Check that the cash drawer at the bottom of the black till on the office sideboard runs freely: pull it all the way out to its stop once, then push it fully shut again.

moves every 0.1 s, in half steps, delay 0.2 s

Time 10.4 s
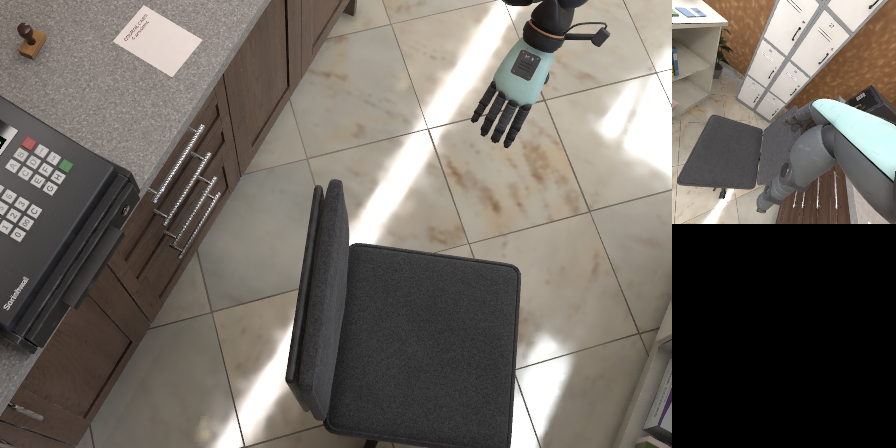C570 R586820411500600500454500411096t515488623i526605624m505606625r484606622l460602603e577819492

hold
Rm500498500
Rm500481499r501490501l500498501
Rm500456485r504458494l505476507
Rm500444462r505436467l511447495
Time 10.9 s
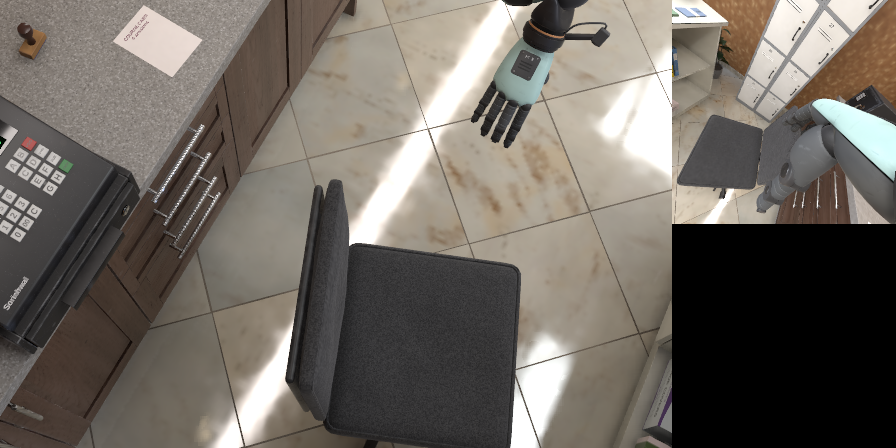C570 R586820411500600500454500411096t515488623i526605624m505605625r484606622l460602603e577819492

Ri500499500m500457456r504447447l512439468
Rm500480467r501475456l508459453
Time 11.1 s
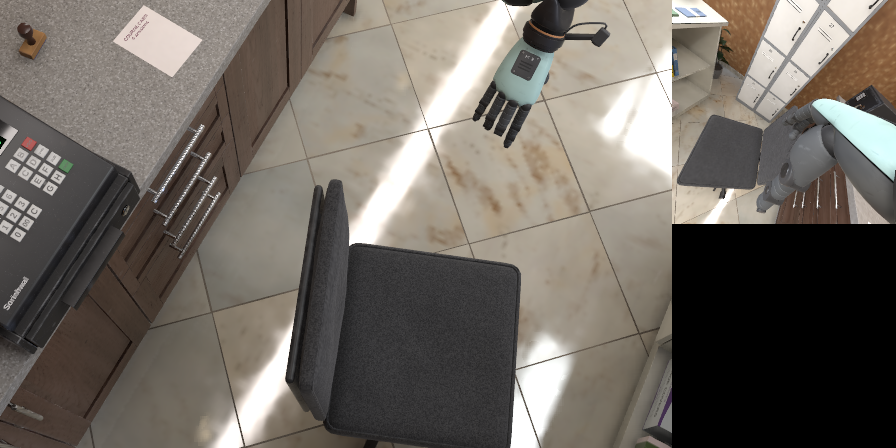C570 R586820411500600500454500411087t515488623i526605624m505575619r486580621l463589608e577819492

Rr500495477l502487464
Ri500501500m500498493r500499493l499501484
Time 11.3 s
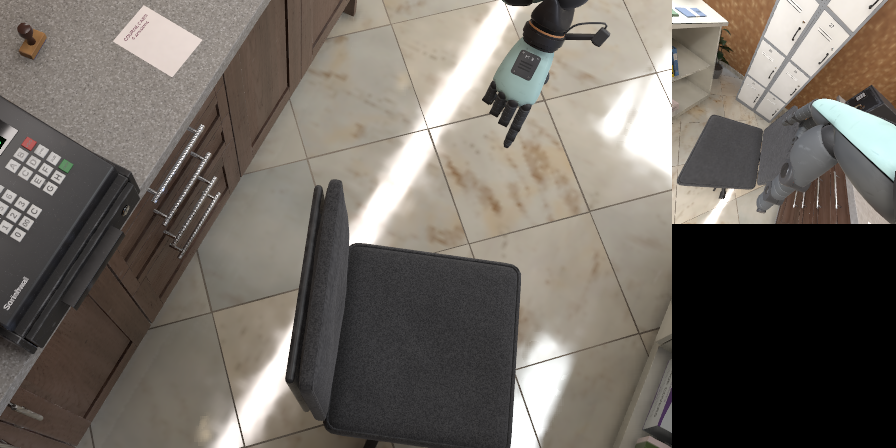C570 R586820411500600500454500411072t515488623i526604625m505546586r489540582l473541588e577819492

Rm500500495r500500495l500501494
Rr500501496l500500496 B504500495
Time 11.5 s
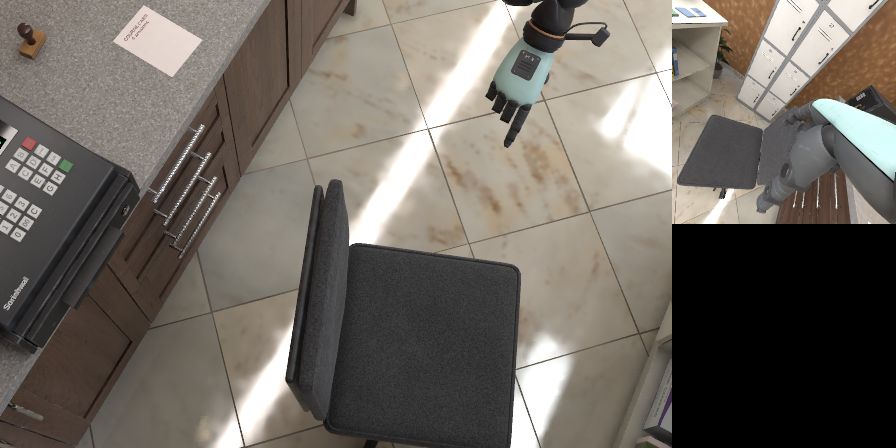C570 R586820411500600500454500411071t515488623i526604625m505543578r489539571l473537564e577819492

B514501482
B526501466
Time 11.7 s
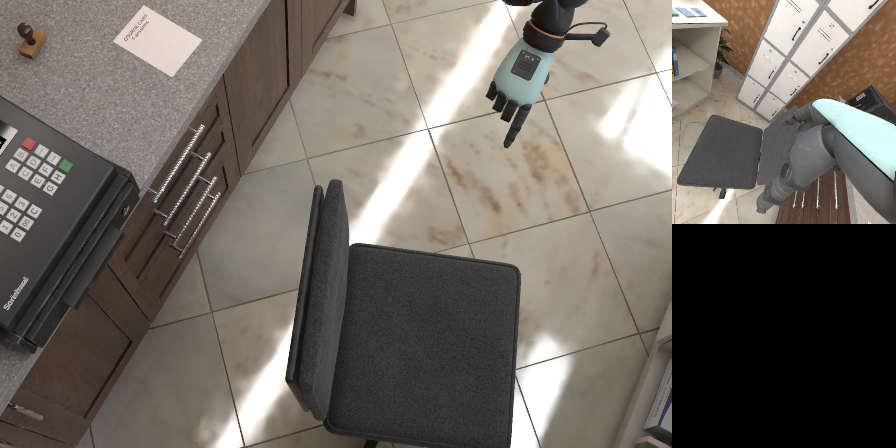C570 R586820411500600500454500411072t515488623i526605624m505543575r489539568l473538561e577819492

B537501451
B545500441
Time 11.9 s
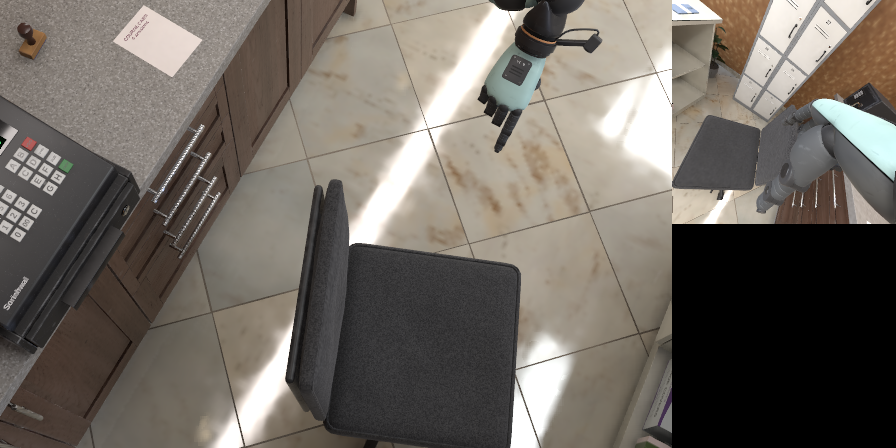C570 R580820407500600500450500413072t515488623i526605625m505544574r489540566l473537560e575819489

B549500436
B548500437
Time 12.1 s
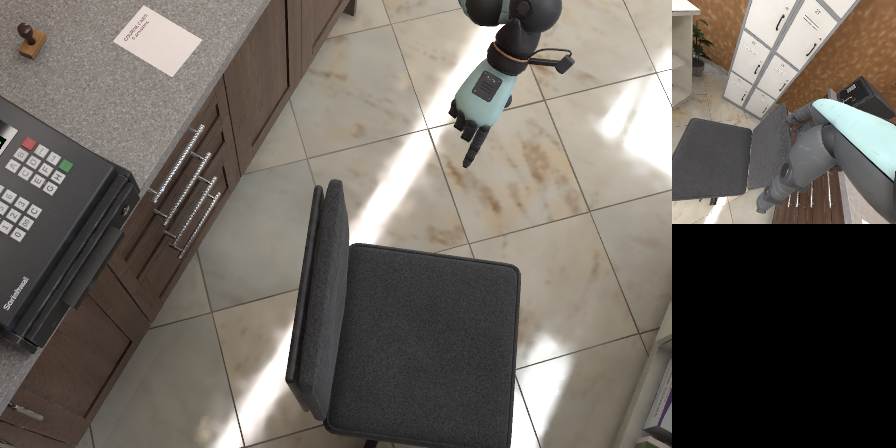C570 R566820399500600500443500418072t515488623i526605625m505544574r489540566l473537560e569819482

B544500443
B536501453
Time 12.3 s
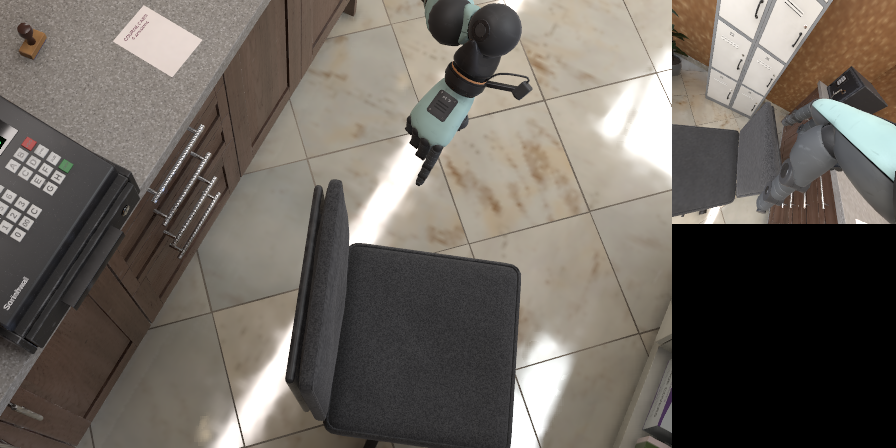C570 R547819390501600499435500424072t515488623i526605625m505544574r489540566l473537560e559819473

B524501467
B511500485
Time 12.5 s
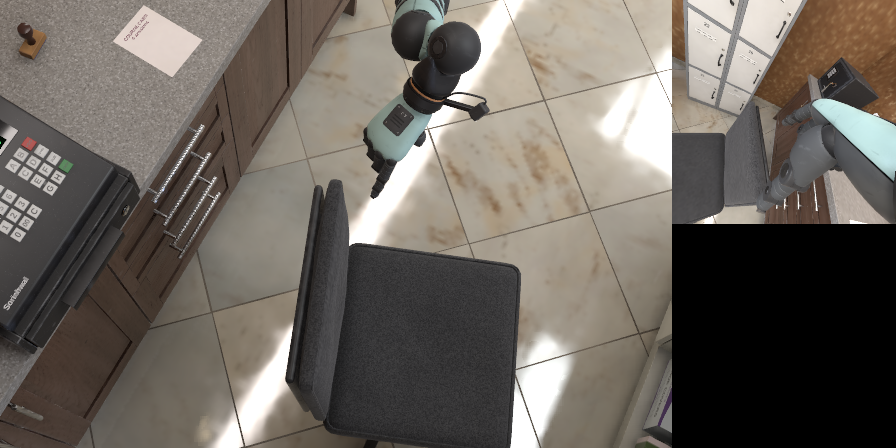C570 R531819385500600499429500430072t515488623i526605625m505544574r489540566l473537560e549819466

hold
hold
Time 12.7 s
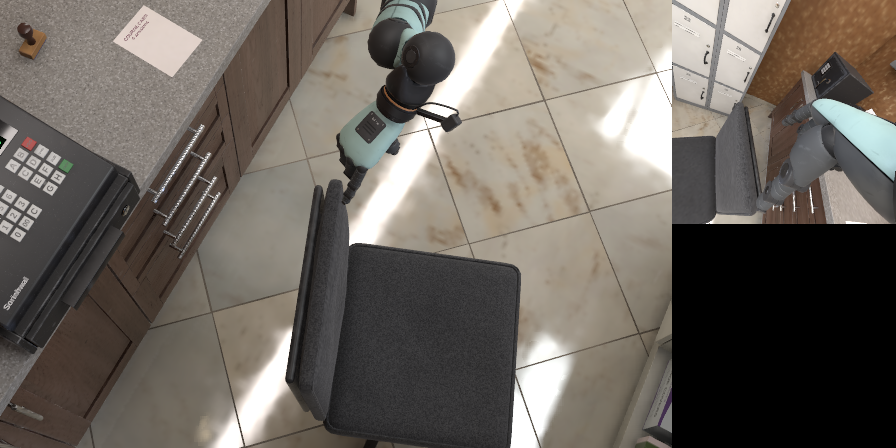C570 R522819382501600499426500433072t515488623i526605625m505544574r489540566l473537560e543819462

hold
hold
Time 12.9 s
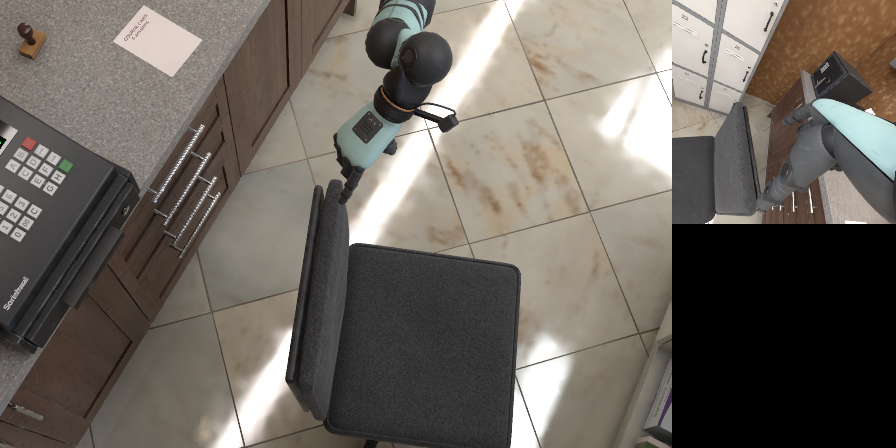C570 R523820383500600500426500433072t515488623i526605625m505544574r489540566l473537560e542819461

hold
R500502500
R500512500e500512500
R500526500e500528500
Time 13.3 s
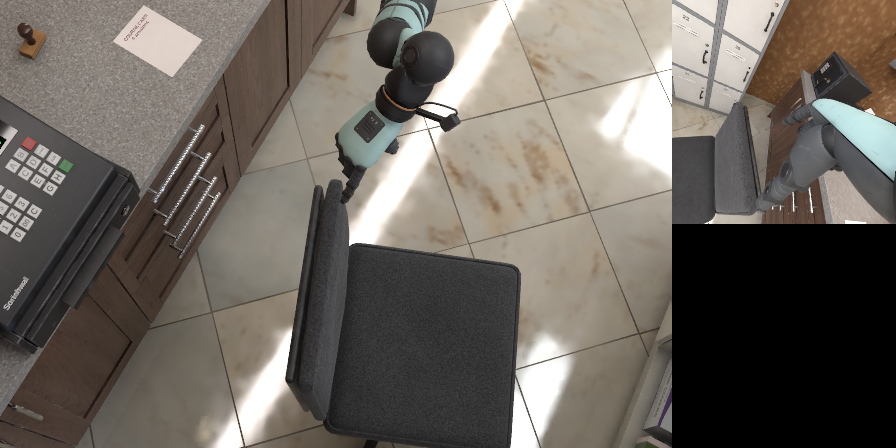C570 R523820383500600500426500433072t515488623i526605625m505544574r489540566l473537560e542819462

R500540500e500538500
R500550500e501542504
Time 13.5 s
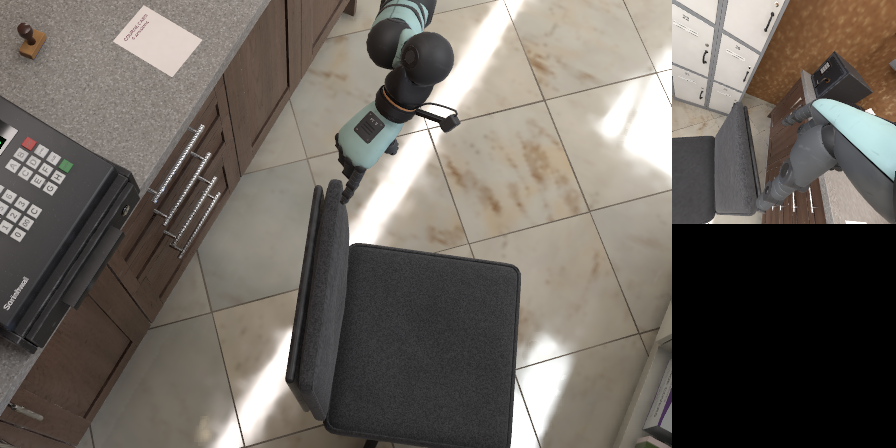C570 R523821383500600499426500433072t515488623i526605625m505544574r489540566l473537560e542820462

R500548500e501542504
R500542500e500540502
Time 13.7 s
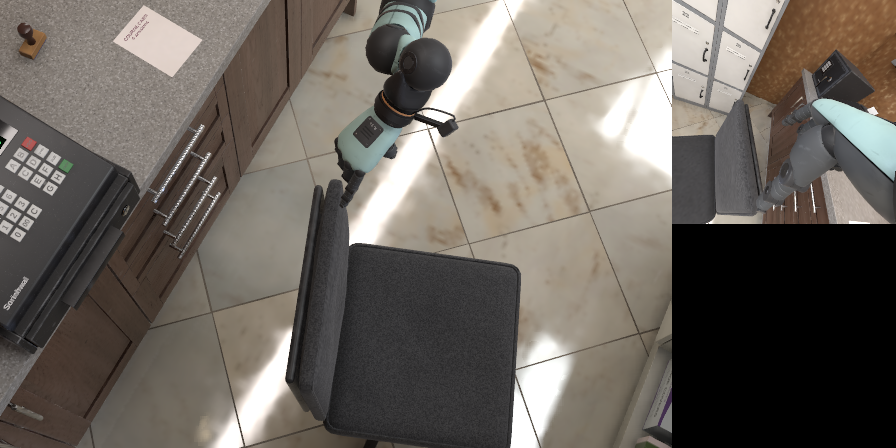C570 R523825383500600499426500433072t515488623i526605625m505544574r489540566l473537560e542825462

R500538500e500540500
R500540502e500540500
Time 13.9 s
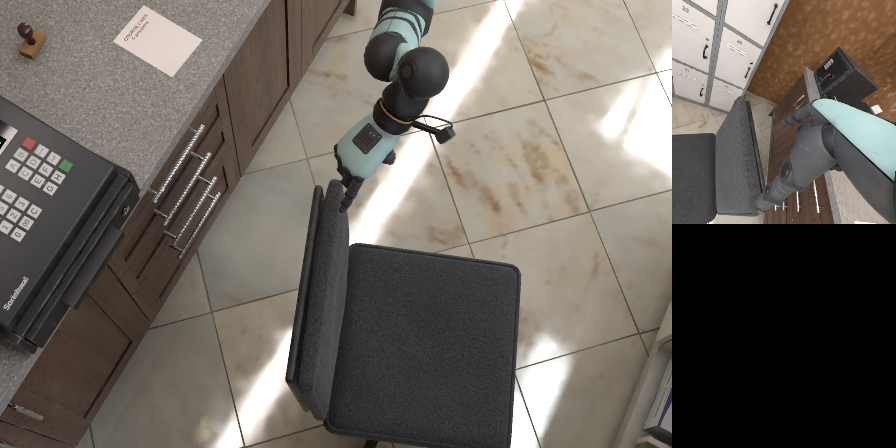C570 R523831383500600500426500433072t515488623i526605625m505544574r489540566l473537560e542829462

R500540500e500540500
R500532500e499538496
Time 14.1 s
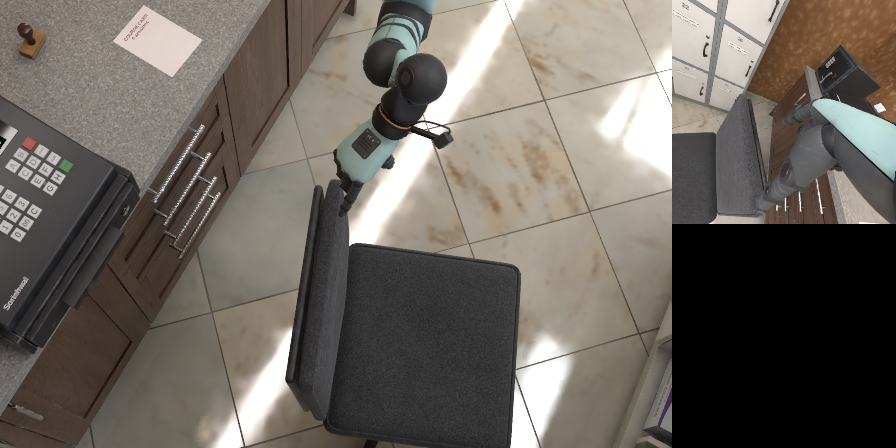C570 R523835383500600499426500433072t515488623i526605625m505544574r489540566l473537560e542834462

R500516500e499528494
hold
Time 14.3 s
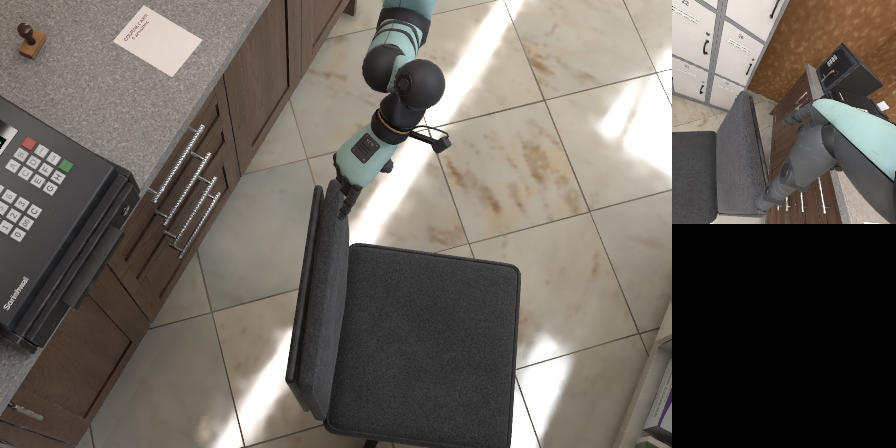C570 R523840383500600500426500433072t515488623i526605625m505544574r489540566l473537560e542838462

hold
hold
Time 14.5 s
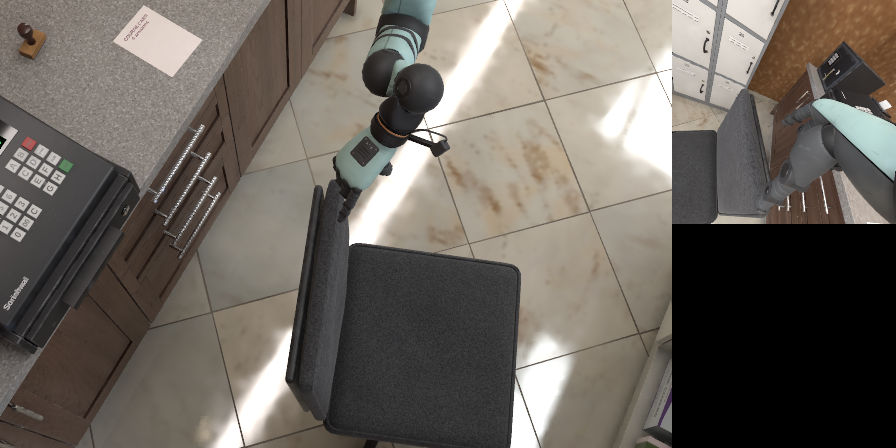C570 R523842383500600500426500433072t515488623i526605625m505544574r489540566l473537560e542842462

hold
R500502498i500499500
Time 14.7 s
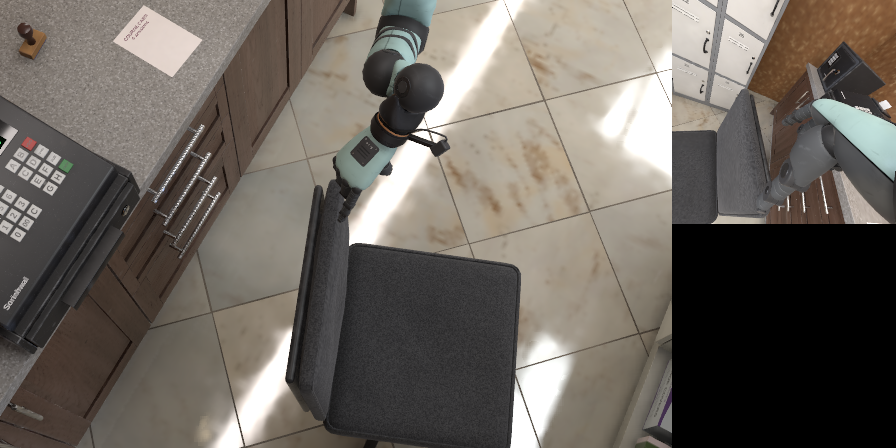C570 R523842383500600499426500433072t515488623i526605625m505544574r489540566l473537560e542842462

R499508485499494496500t500503501i500496501
R497516470498486491500t500507501i499493501
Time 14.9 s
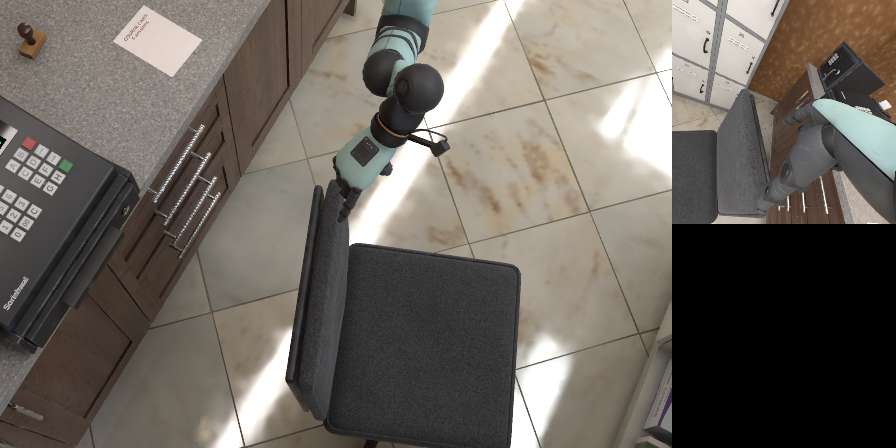C570 R523842383500600500426500433072t515488623i526605625m505544574r489540566l473537560e542842462

R492524455494480490500t500510501i499491501
R487530443490476489500t500511500i499490500
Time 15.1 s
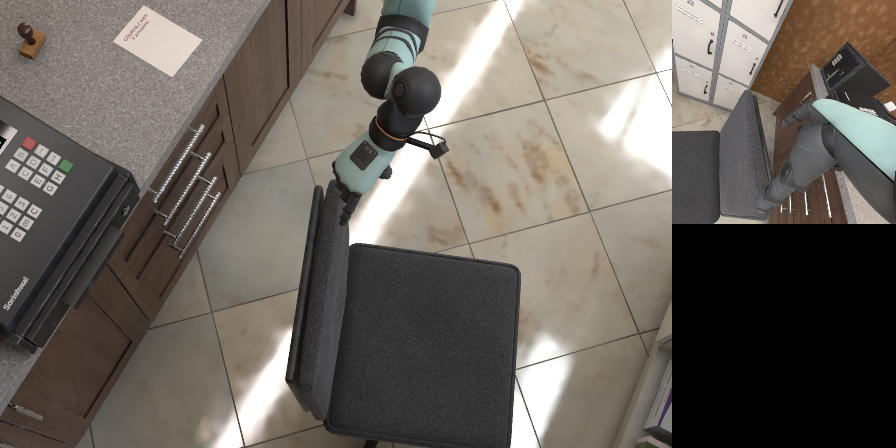C570 R523843380503600499429501430069t515489623i526603625m505544574r489540566l473537560e542842462

R475532432486474489500t500510498i499490497
R465530430484474490500t500511493i499490493
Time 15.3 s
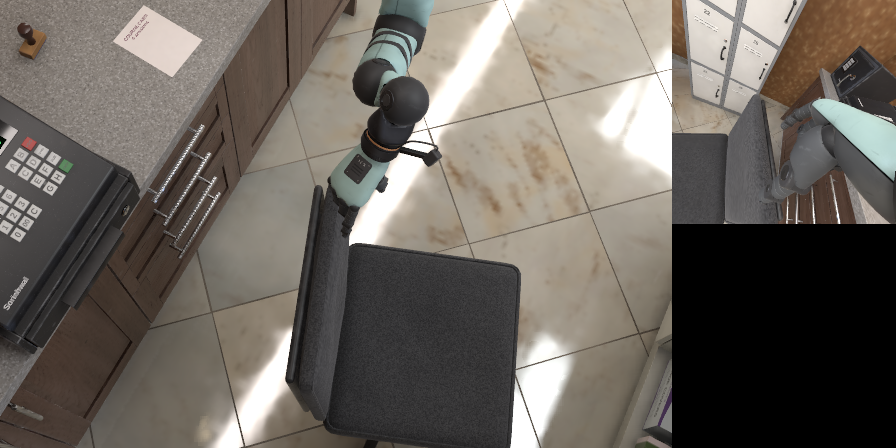C570 R522846375507600497435502424059t515496624i525596626m505544574r489540566l473537560e541841461

R469520449484482496500t500511489i499490489
R480510473488490499500t500511486i499490487
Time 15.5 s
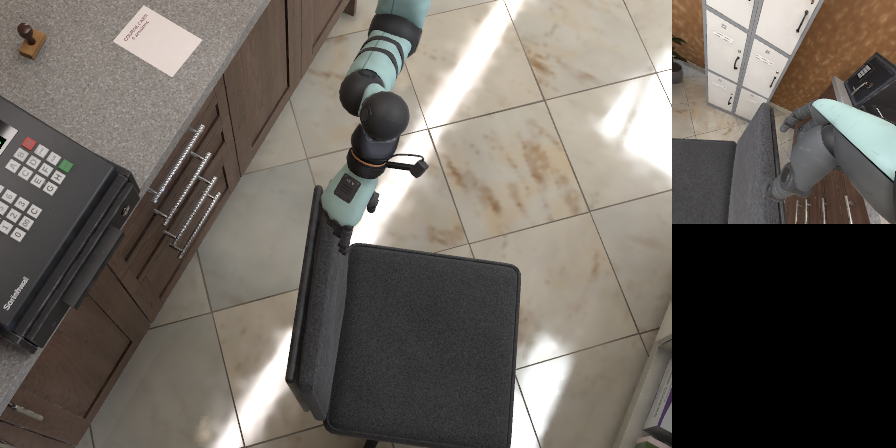C570 R519850367512599494443501418048t515503623i524589624m505544574r489540566l473537560e539841461

R484504482490494500500t500508495i500496498e499502506
R481506485492496500500t500510499i499491498m500500498r500500498l500501498e510508511
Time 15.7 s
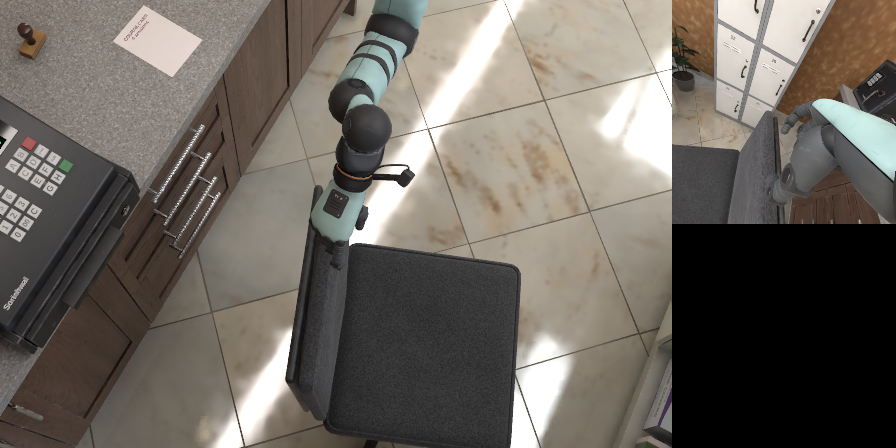C570 R516852362513599489448498415037t515510616i524582617m505544574r489540566l473537560e537840460

R480508487491498502500t500500498i500499497m500500501r500500499l500501500
R479506485491496502500t500500496m500500501r500500501
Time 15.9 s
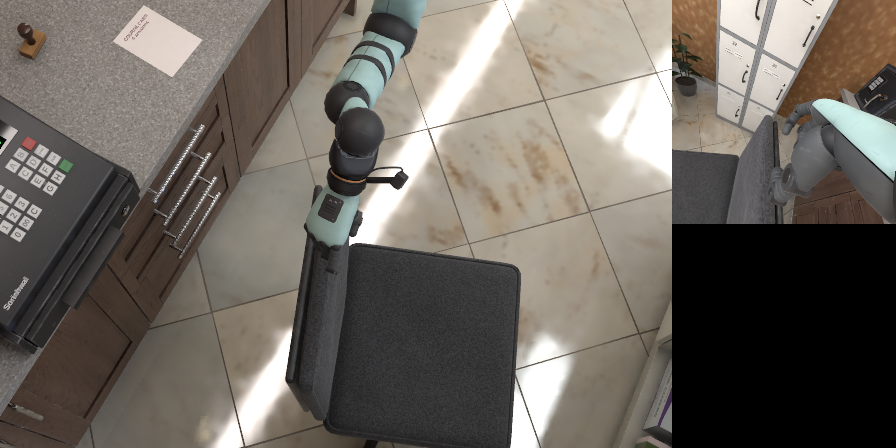C570 R515853359514598487450495414031t515515612i524579614m505544574r489540566l473537560e536840461

R479506485494496501500t500497499i500504500m500500501r500500501l500500501
R470508478491496502500t500500498i500500499
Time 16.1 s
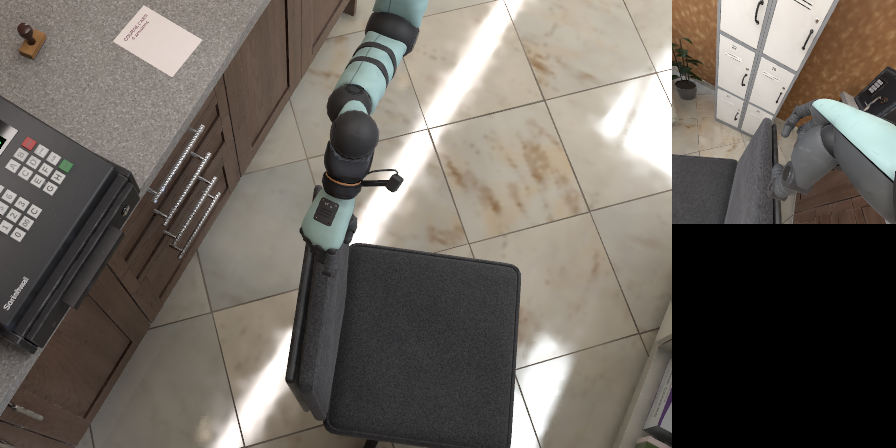C570 R513854358513598484451492413026t515518611i523575612m505543574r489540565l473538559e537841462

R446516467482494508500
R423520461476494513500
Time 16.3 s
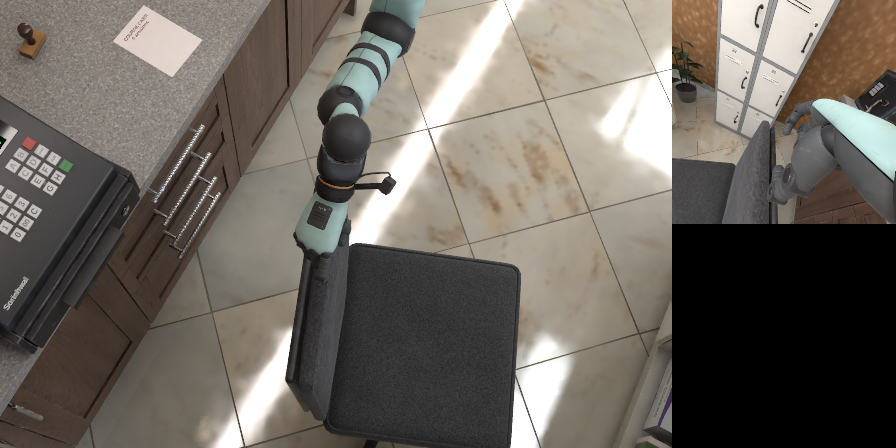C570 R510854355513597482452490413029t515516610i524577611m505544574r489540566l473538559e535840461

R409520466477498517500
R406518473478502522500
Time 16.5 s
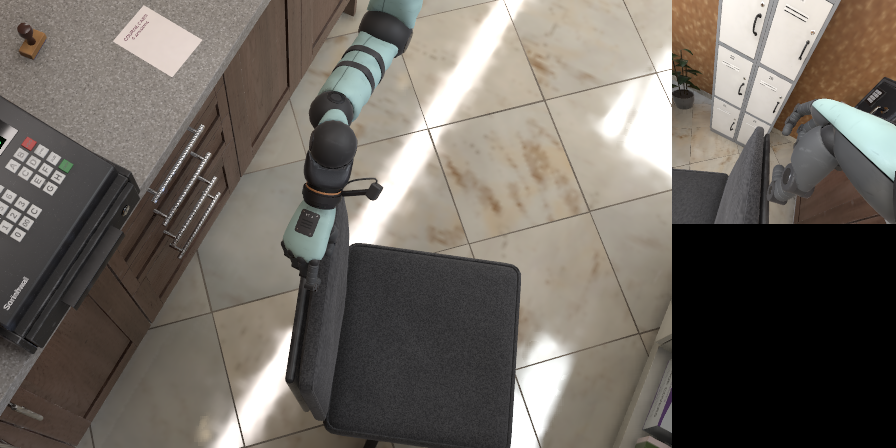C570 R503856351510596474455482413028t515517608i524576610m505544574r489540566l473538560e534840461

R405518485480506524500
R402518495482508524500
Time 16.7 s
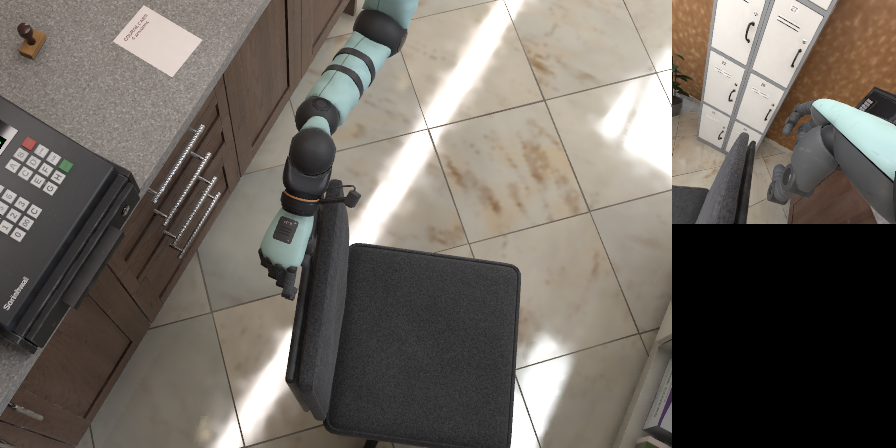C570 R492858347504594467457472414027t515517608i524575610m505544574r489540566l473538560e532840461

R403518502485510527500
R404518508489512530500
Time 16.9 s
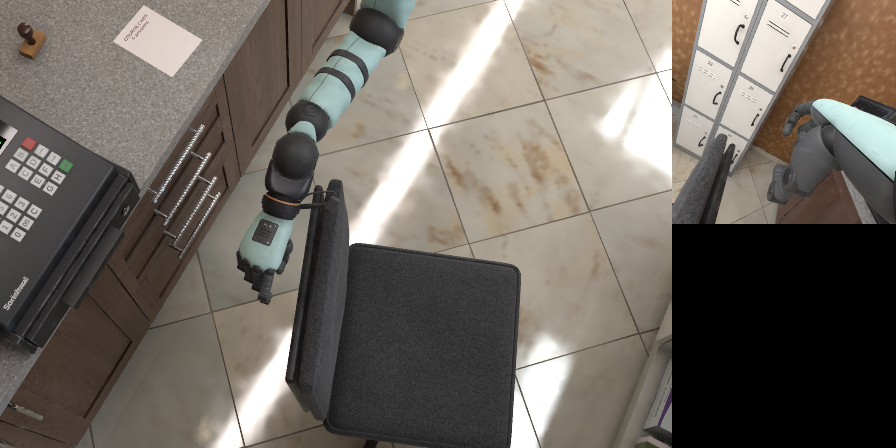C570 R481860345495592460458462418027t515517608i524575610m505544574r489540566l473538560e530839461

R406518517491514531500
R406516525493514531500
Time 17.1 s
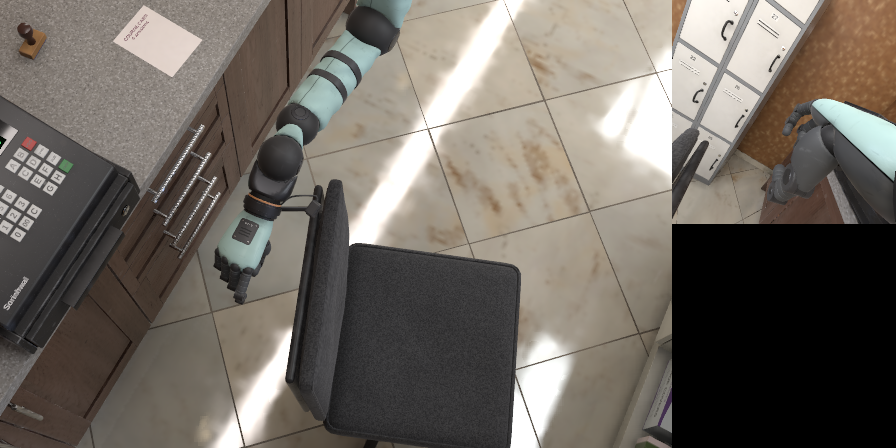C570 R470862346484588456460453421027t515517608i524575610m505544574r489540566l473538560e528839462

R408516532496516532500
R413516537498516533500
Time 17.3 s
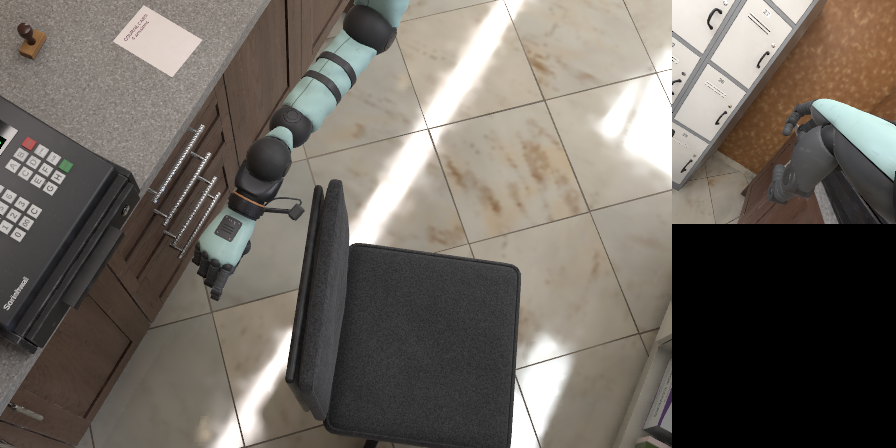C570 R459864348471584454462446425027t515517608i524575610m505544574r489540566l473538560e527839462

R418514542501516531500
R423512545503518530500
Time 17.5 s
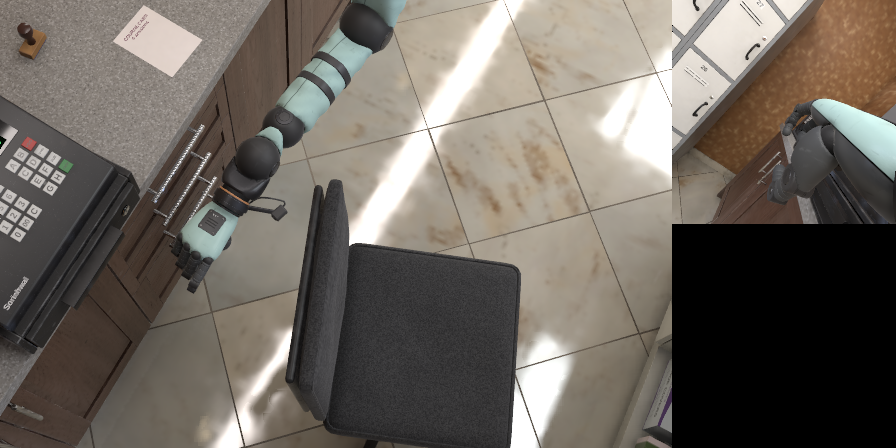C570 R448865351459580456464441427027t515517608i524575610m505544574r489540566l473538560e525838462

R429512547505518530500
R435512546508516529500
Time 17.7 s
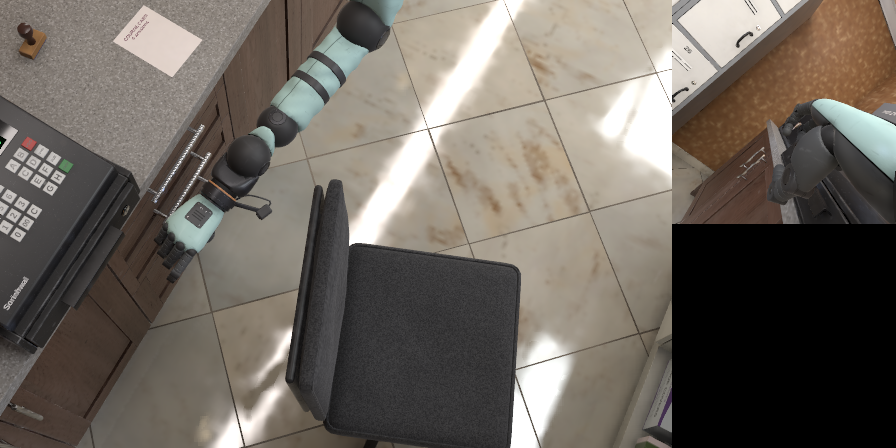C570 R439866357447574459467438429027t515517608i524575610m505544574r489540566l473538560e524838463

R444508546508514527500
R456504539505512522500
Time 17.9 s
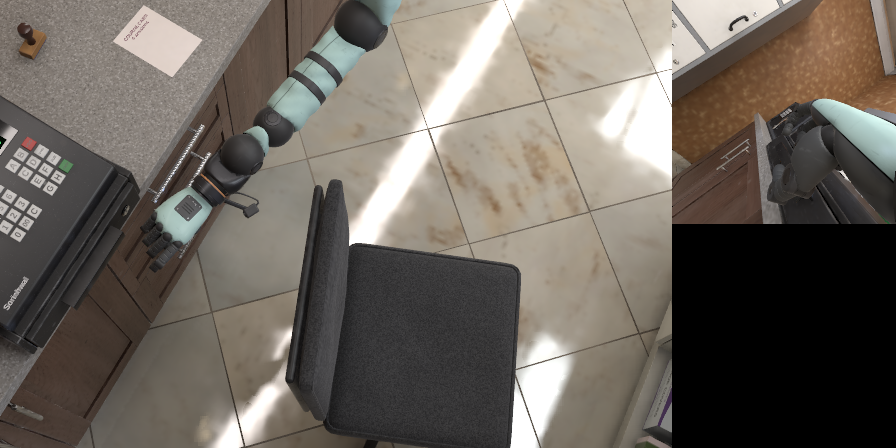C570 R431868362436569465470436430027t515517608i524575610m505544574r489540566l473538560e523838463

R470506530505510515500
R481502520504508509500
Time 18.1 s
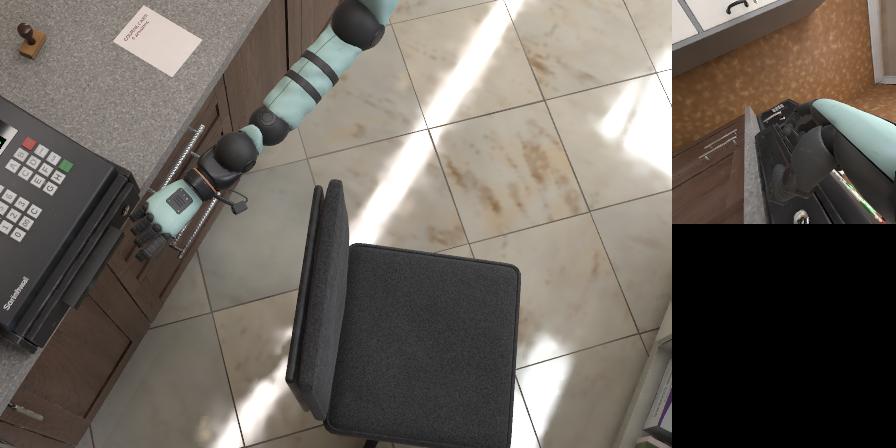C570 R424868367428563470472435429027t515517608i524575610m505544574r489540566l473538560e522838464

R489500510503504505500
hold
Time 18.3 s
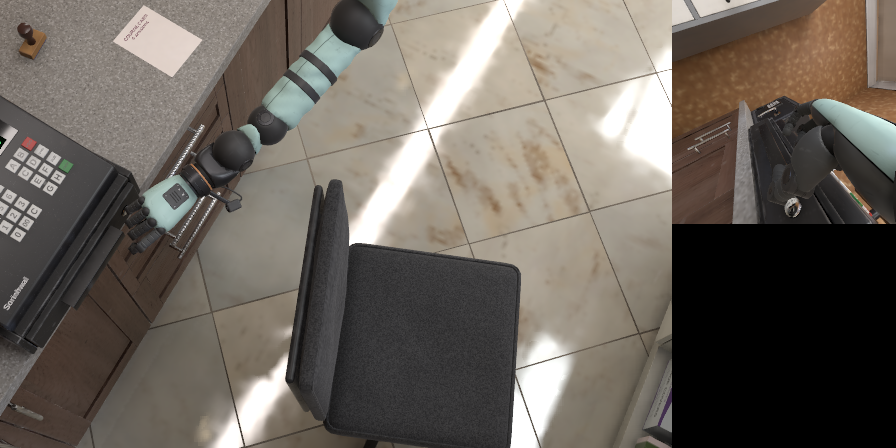C570 R421868370424560473473434429027t515517608i524575610m505544574r489540566l473538560e521837464

hold
hold
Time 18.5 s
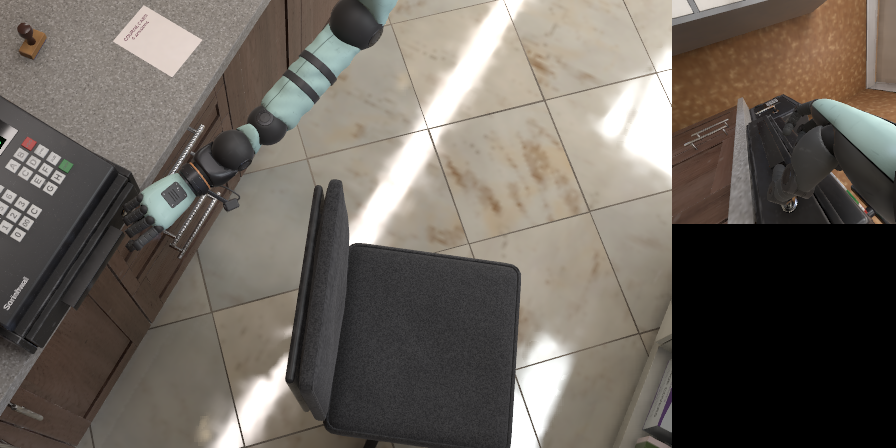C570 R420868371423559475474435429027t515517608i524575610m505544574r489540566l473538560e521837464

hold
R485500501t500502500i500499500
R470502503t500506500i500496500
R462502503i500495500
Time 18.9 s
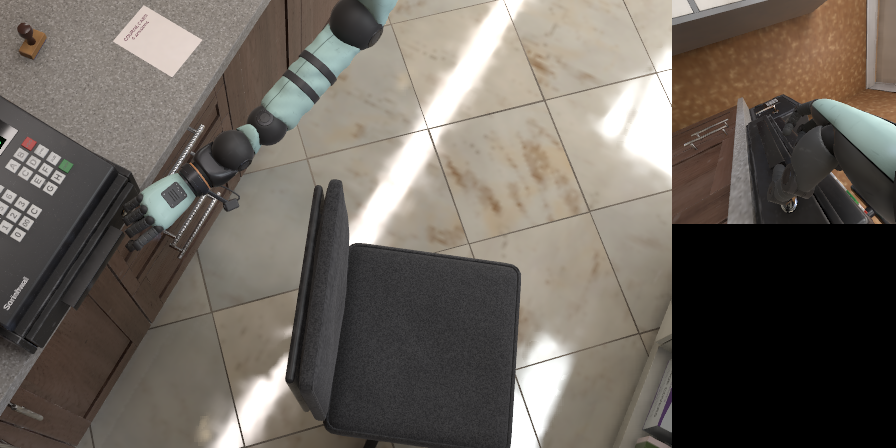C570 R420868371423559475473435429027t515517608i524575610m505544574r489540566l473538560e521837464

R462504503t500505500i500495500
R466506496i500495500
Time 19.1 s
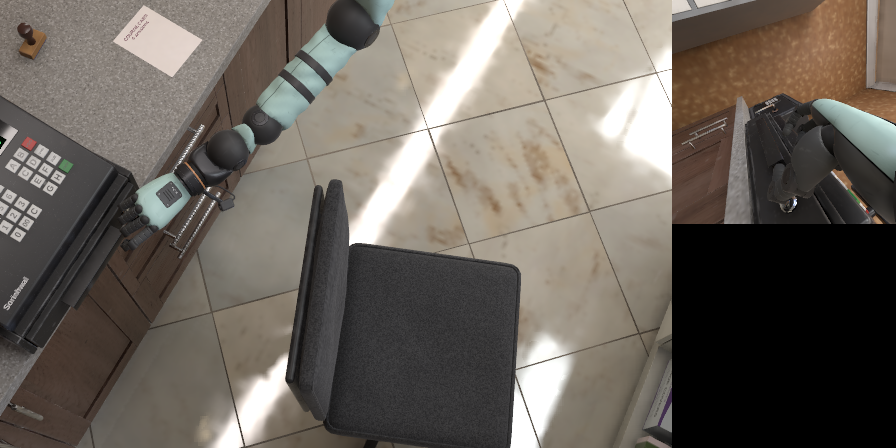C570 R417868371423559475473435429025t515519608i523574610m505544574r489540566l473538560e518836463

R474506490i500495500
R482504488t500501500i500495500
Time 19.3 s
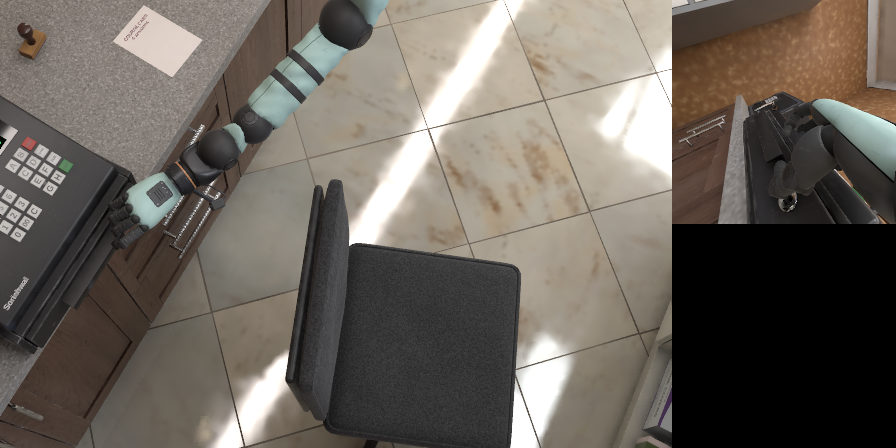C570 R413869372423559475473435429020t515523608i523571610m505544574r489540566l473538560e515834461

R490502489t500502500i500495500
R496500491t500503500i500495500
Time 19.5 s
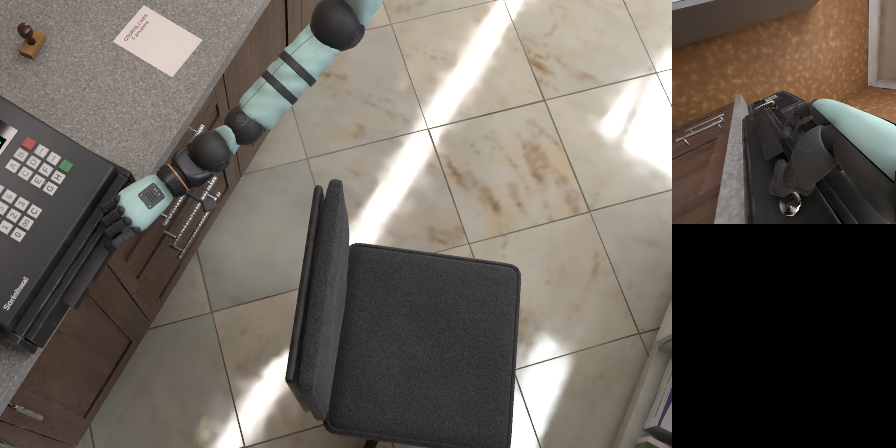C570 R410870370423559475474435429017t516524608i523568610m505544574r489540566l473538560e511831459

Rt500503500i500495500
Rt500499500i500495500
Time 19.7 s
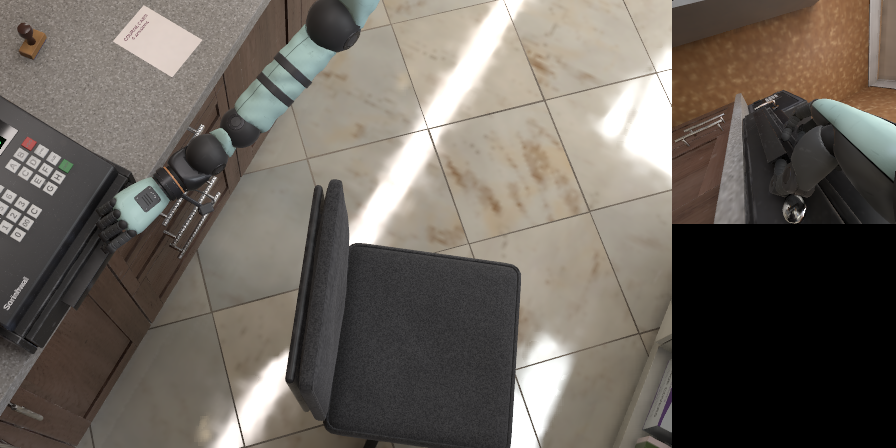C570 R409870369423559475473435429015t516524608i523565610m505544574r489540566l473538560e510829457

Rt500499500i500499500
R500502500t500507497i499493496m500500499r500500499l500500499
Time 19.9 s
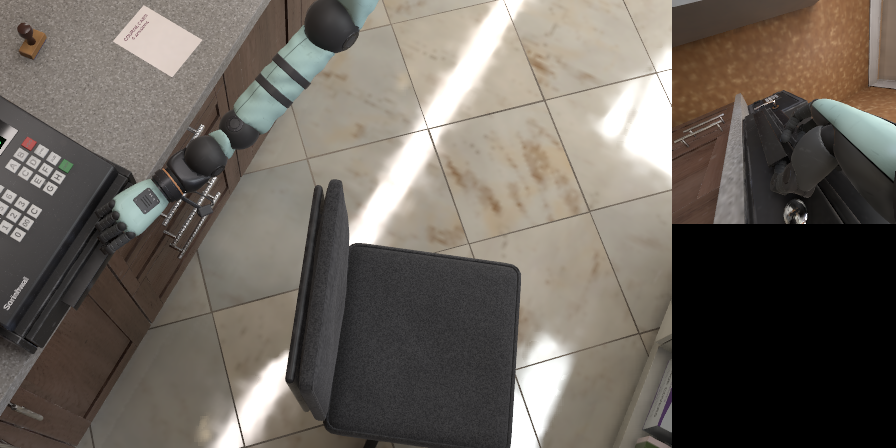C570 R408870369423559475473435429012t516526609i522562610m505544574r489540566l473538560e509828457

R502502500t501516494i499488492m500500497r500500497l500500497
R509502498t501516494i499487492
R516502494t501517493i499487493m500500497r500500497
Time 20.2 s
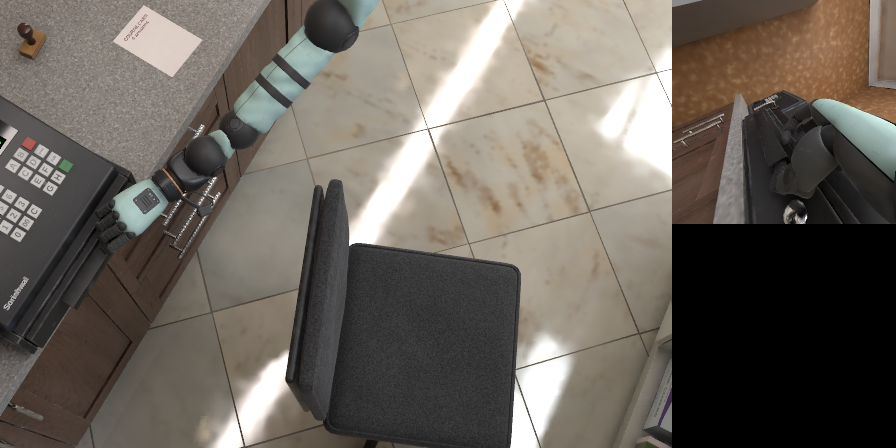C570 R408870369423559475473435429010t516526608i522560609m505544574r489540566l473538559e509828457

R528502484t501518492i499487494m500500497r500500497l500500498
R545504476t502519490m500500497l500500498
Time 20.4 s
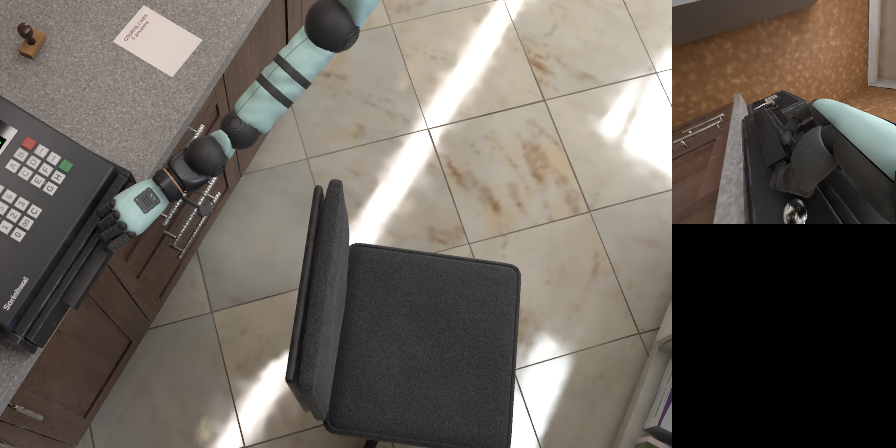C570 R409870369423558475473434430007t516528609i522557606m505544571r489540563l473538557e510828457

R566504464m500500497r500500497l500500498
R575504460m500500497r500500497l500500498
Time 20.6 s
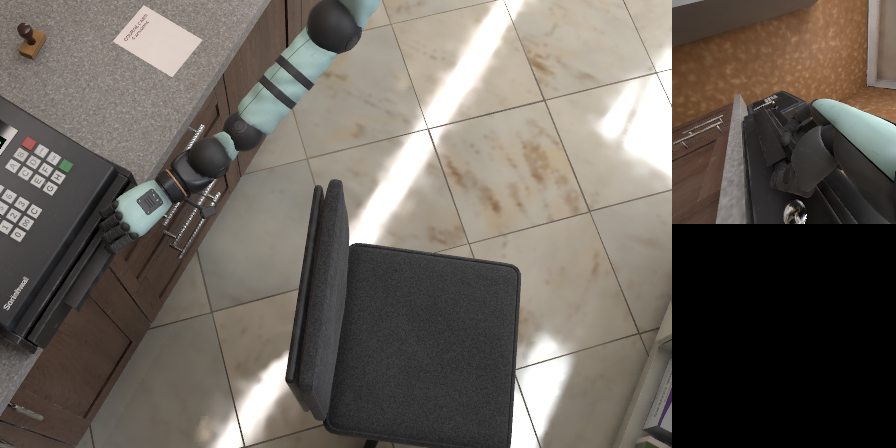C570 R411869368423558475473434430007t516528609i522556606m505544570r489540562l473538556e511829457

R583504454
R592504450i499489495m500500497r500501497l500501498
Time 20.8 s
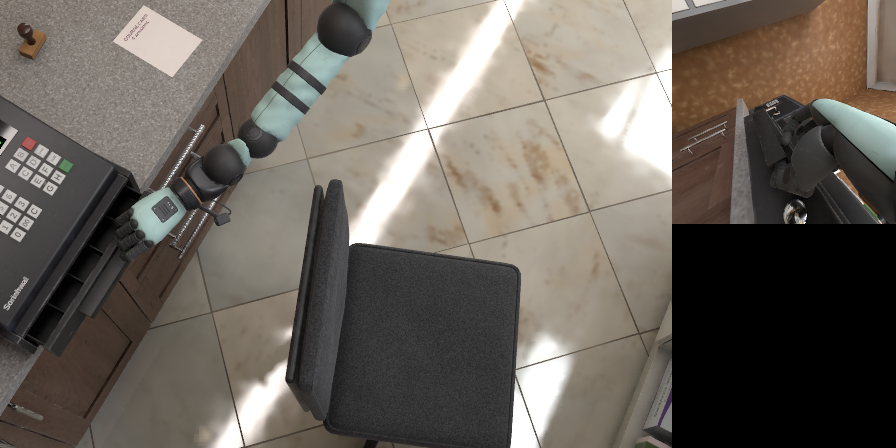C570 R418869364423558474474434430006t517529609i522556606m505544568r489540560l473538555e515831456

R597504447
R596504449
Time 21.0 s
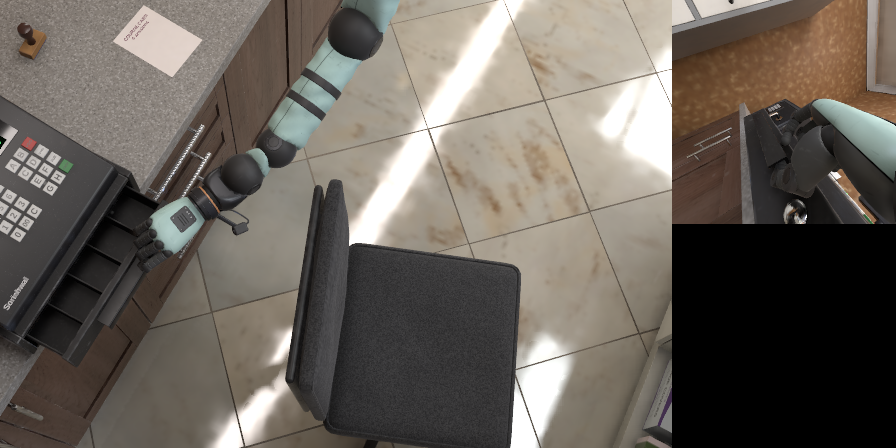C570 R427869359423558474474434430006t517529609i522556606m505544566r489540559l473538554e520833455

R596504449t501518489i499489496m500501498r500501499l500501498
R596504449
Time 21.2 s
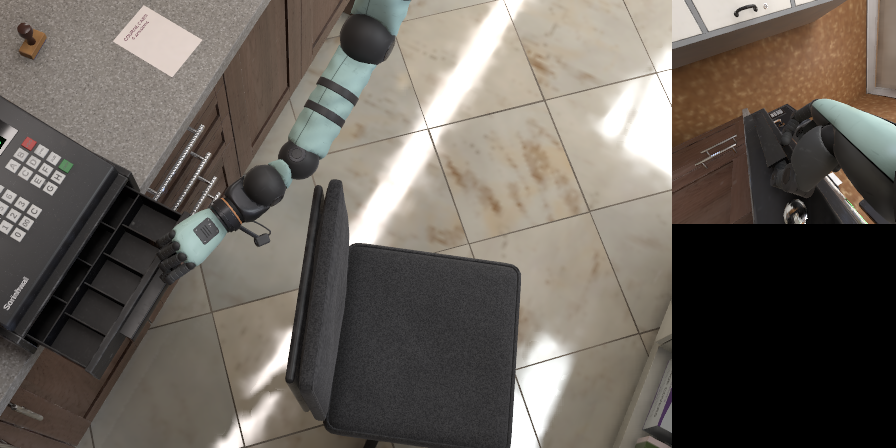C570 R437870354423558474473434430006t517529609i522556606m505544565r488541557l473539553e525834453

R597504447
R595504449i499490496r500501499
